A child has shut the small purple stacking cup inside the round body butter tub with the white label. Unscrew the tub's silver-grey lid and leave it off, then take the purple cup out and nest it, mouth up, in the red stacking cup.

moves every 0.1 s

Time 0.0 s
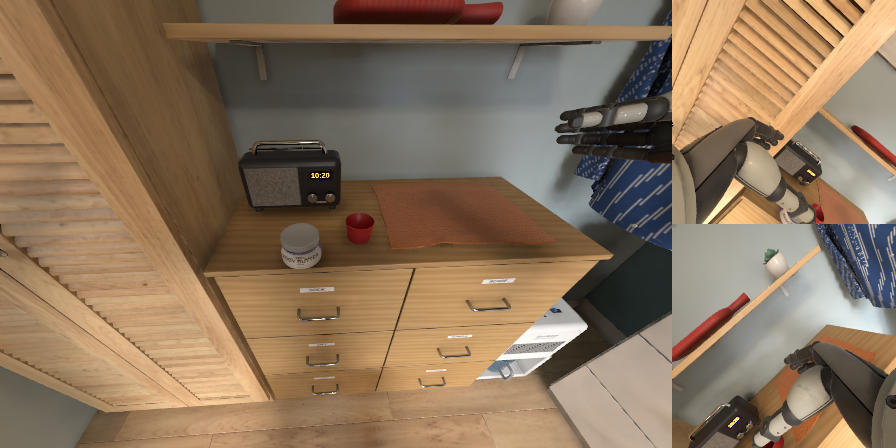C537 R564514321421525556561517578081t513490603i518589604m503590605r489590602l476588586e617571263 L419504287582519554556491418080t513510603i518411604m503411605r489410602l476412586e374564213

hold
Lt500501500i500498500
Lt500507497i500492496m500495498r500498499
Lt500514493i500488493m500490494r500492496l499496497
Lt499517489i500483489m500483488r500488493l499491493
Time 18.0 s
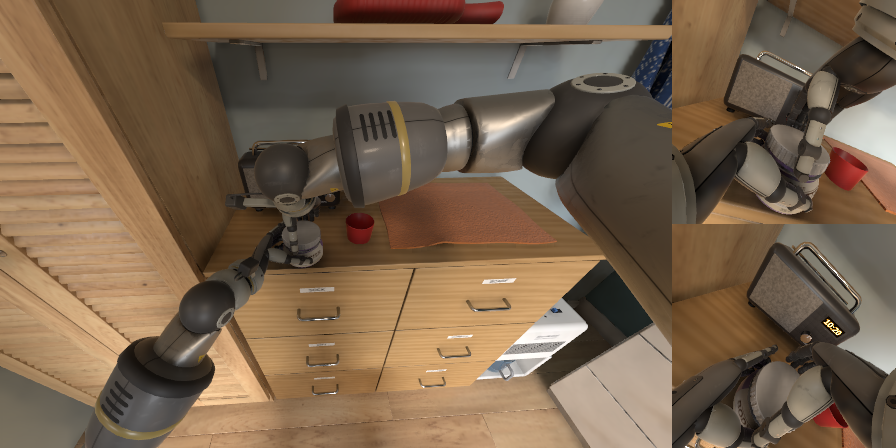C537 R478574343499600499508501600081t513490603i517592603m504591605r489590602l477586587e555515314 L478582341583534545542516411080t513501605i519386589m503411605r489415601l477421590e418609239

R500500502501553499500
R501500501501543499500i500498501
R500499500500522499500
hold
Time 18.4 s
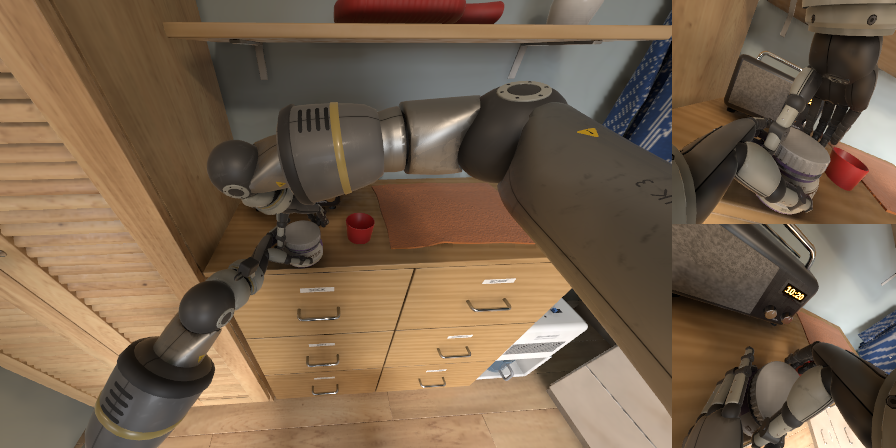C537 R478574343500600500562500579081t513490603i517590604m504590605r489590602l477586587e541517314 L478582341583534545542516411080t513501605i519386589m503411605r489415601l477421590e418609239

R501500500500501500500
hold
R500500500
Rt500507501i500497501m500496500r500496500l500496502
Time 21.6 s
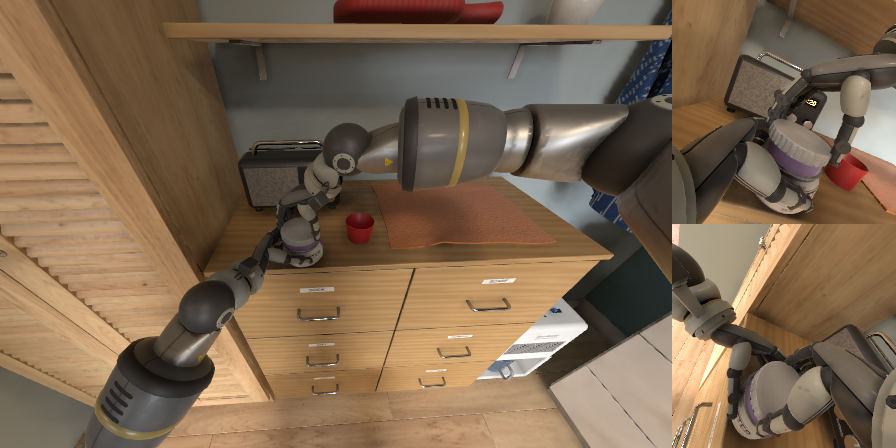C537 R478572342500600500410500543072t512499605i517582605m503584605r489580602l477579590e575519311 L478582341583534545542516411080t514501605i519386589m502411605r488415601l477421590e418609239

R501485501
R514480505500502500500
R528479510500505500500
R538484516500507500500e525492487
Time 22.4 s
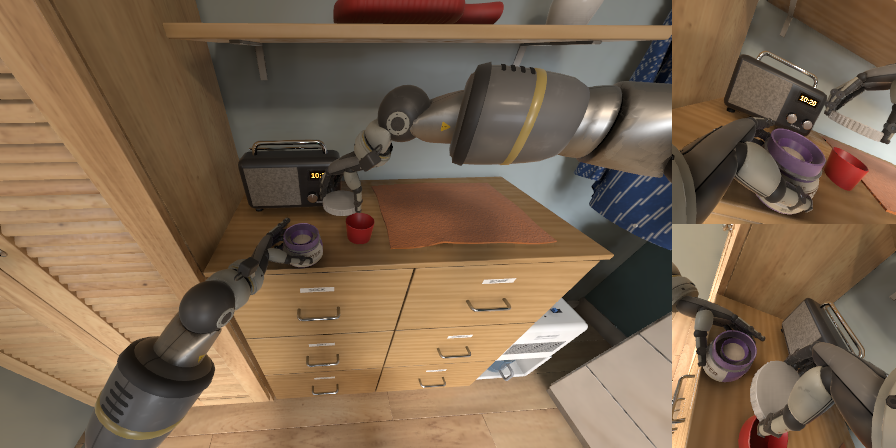C537 R502561355499600500419500559072t511499605i517583605m504584605r489580602l477579590e589516303 L478582341583534545542517411080t514501605i519386589m502411605r488415601l477421590e418609239

R533503532500511499500
R530507535500512500500
R527511536500513500500e498504502
R519518535500515500500
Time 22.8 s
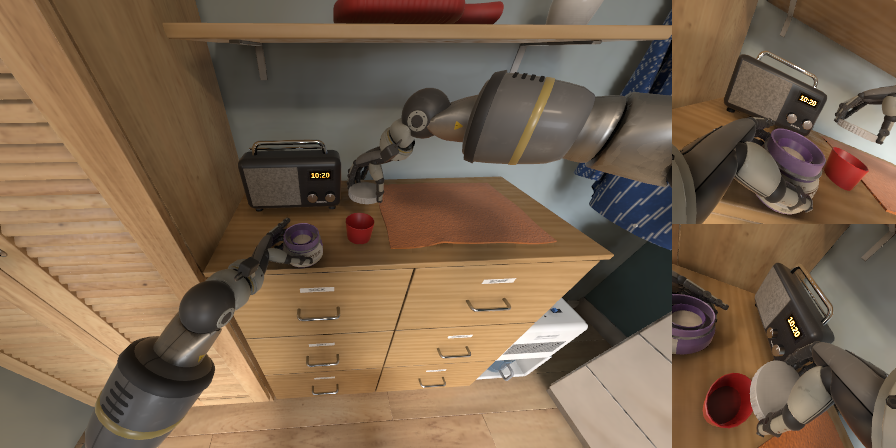C537 R515564370500600500431500572072t512499605i517583605m504584605r489580602l477579590e591518303 L478582341583534545542517411080t513501605i519386589m502411605r488415601l477421590e418609239

R510524532501516500500
R503531524501511500500
R499532515500505500500
R498528508t503539496r500494501
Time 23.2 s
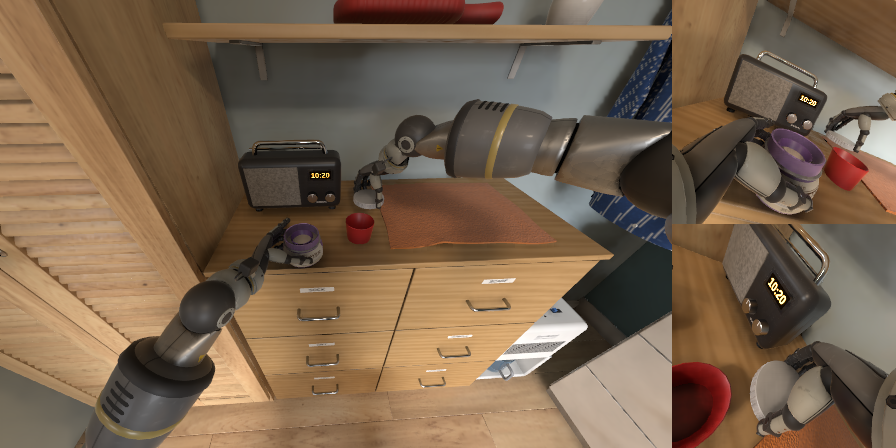C537 R517577380500600499443500582072t512499605i517583605m504584605r489580602l477579590e586523307 L478582341583534545542516411080t514501605i519386589m502411605r488415601l477421590e418609239

R498522503
R499517501
R500513500
R500509500t501539495r501496500
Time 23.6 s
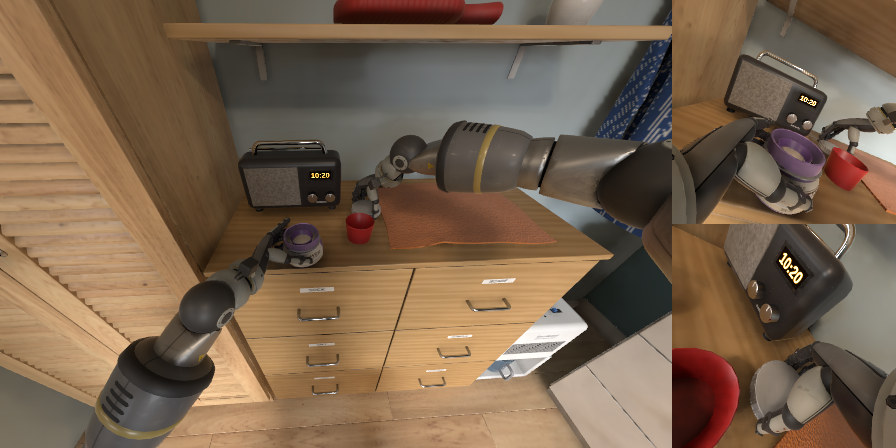C537 R517585381500600500444500583072t514499605i517583605m503583605r489579603l477579590e585528308 L478582341583534545542517411080t514501605i519386589m502411605r488415601l477421590e418609239

R500507500
R500505500
hold
hold
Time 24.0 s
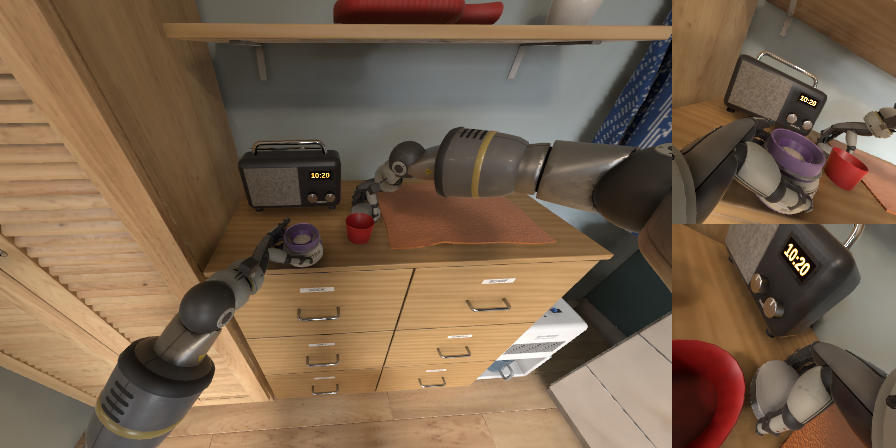C537 R517587382500600500444500583072t514499605i517583605m504584605r489579602l477579590e584528308 L478582341583534545542517411080t514501605i519386589m502411605r488415601l477421590e418609239

hold
Rt500522500i500488502m500493500r500497500
R500499500t500502500i500499500m500499500r500499500
Rt500499500i500501500m500501500r500501500
Rl500501500
Rt500500501i500501500m500501500r500502500l500502499
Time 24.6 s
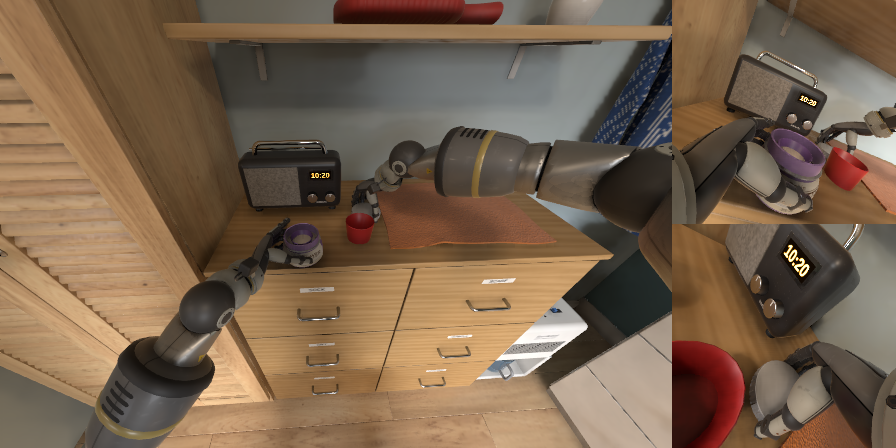C537 R517587382500600500444500583076t514496604i517585605m503585605r489580602l477580590e584528308 L478582341583534545542517411080t514501605i519386589m502411605r488415601l477421590e418609240

Ri500501500m500501500l500502499
Rt500498500i500503499m500505500r500505500l500504498
Rt500493498i500504499m500504500r501506500l500506497
Rt499493498i500503499r501506500l499508496
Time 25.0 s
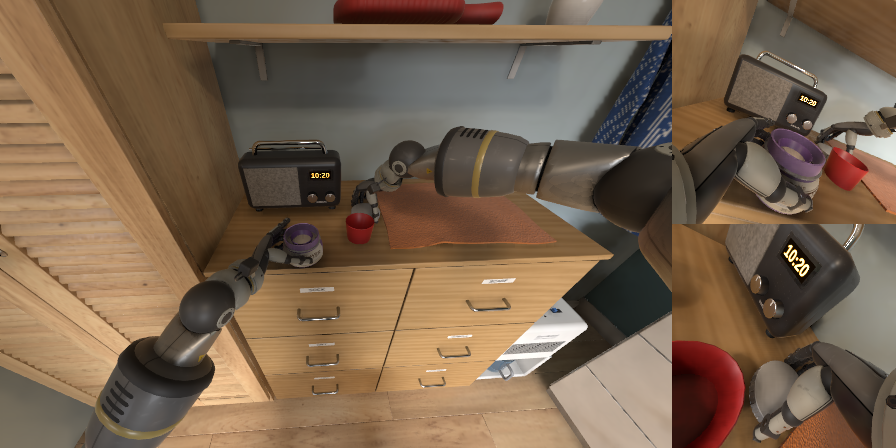C537 R517587382500600500444500583081t514492604i517589604m503589605r489586602l477583588e584528308 L478582341583534545542517411080t514501605i519386589m502411605r488415601l477421590e418609240

Rt499495499i500501500r501505500
hold
hold
hold
R500499500
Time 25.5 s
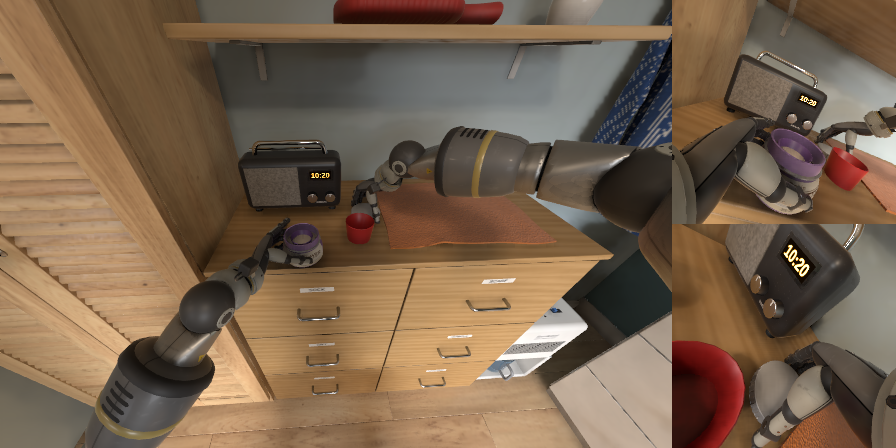C537 R517587382500600500444500583081t513489603i517589604m503589605r490590602l476588586e584528308 L478582341583534545542517411080t514501605i519386589m502411605r488415601l477421590e418609240

R500491499
R500474497e503484497
R500462494501499500500
R500460489502497501500
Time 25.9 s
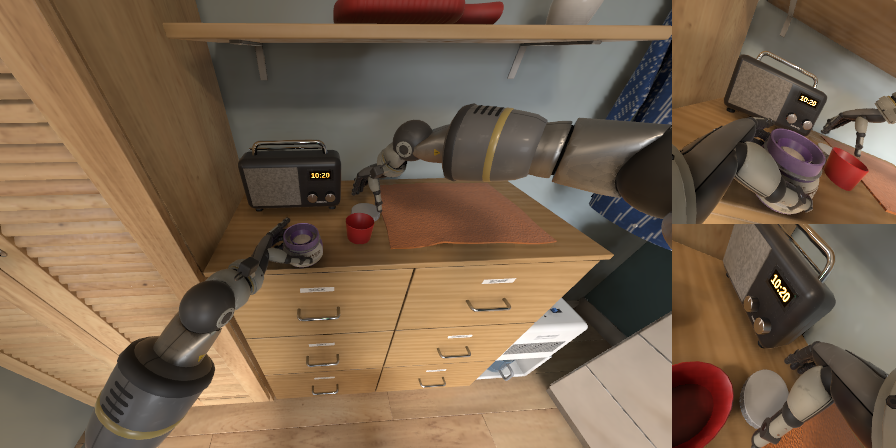C537 R517575380499600501443499582081t513489603i517589604m503589605r490590602l476588586e586523307 L478582341583534545542517411080t513501605i519386589m502411605r488415601l477421590e418609240

R499464483502494503500
R497468476503491504500
R492473470504490505500
R487481466505490505500
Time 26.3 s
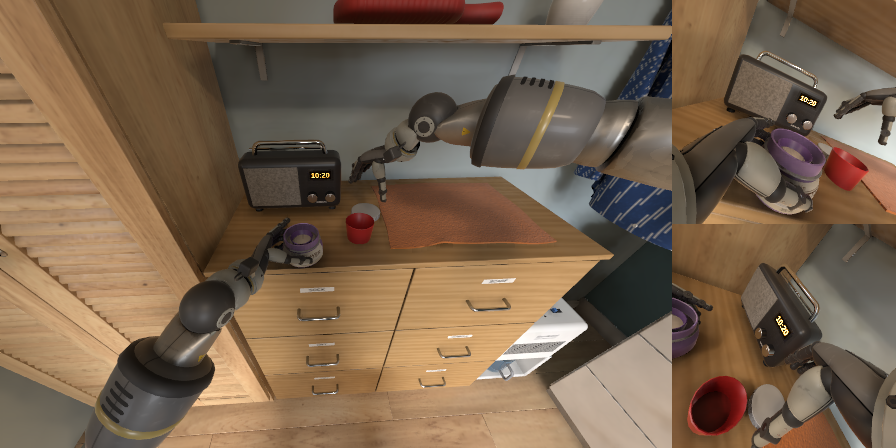C537 R514562369493600506433491573081t513489603i517589604m503589605r490590602l476588586e594519301 L478582341583534545542517411080t513501605i519386589m502411605r488415601l477421590e418609240

R487489472504492504500
R493496486
R498499497
hold
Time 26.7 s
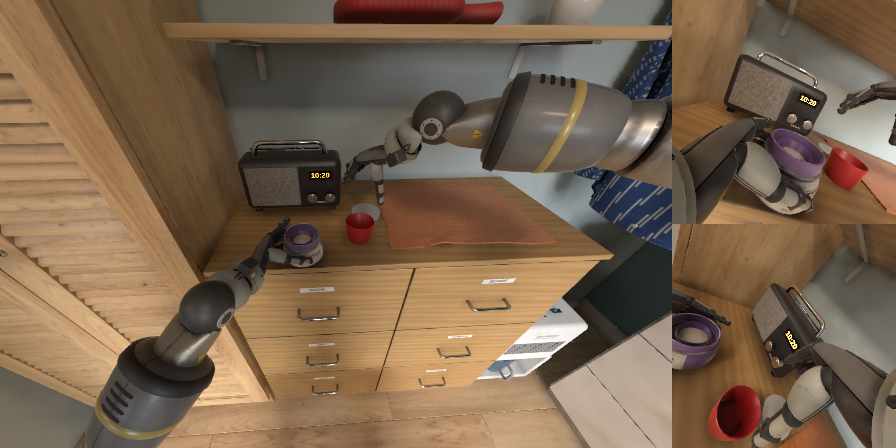C537 R512560363490599508429487570081t513489603i517589604m503589605r490590602l476588586e597518299 L478582341583534545542516411080t514501605i519386589m502411605r488415601l477421590e418608239

hold
hold
Ri499500500m500489501r500495501l500499501
Ri497500500m500463490r500474498l501485506
